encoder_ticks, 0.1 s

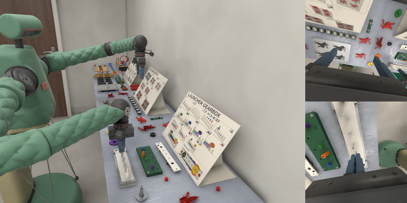R joints 32 86 -36 128 -96 89 -51, 539 -487 63, 0 0 -100, -100 -3 0, 3. L joints 100 26 -82 100 101 -100 76, 729 -24 300, 0 0 -100, 0 -100 0, 110. Torso joints 575. Base. Camera 452 -1259 613, 27 89 -37, 96 -28 3
2412,3024,1637,3508,957,3060,1468,3,3183,2343,1117,3187,3193,905,2911,110,575,0,0,2048

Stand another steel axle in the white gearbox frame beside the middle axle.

2411,3024,1637,3507,957,3059,1462,17,3183,2343,1117,3187,3193,905,2911,110,575,0,0,2048
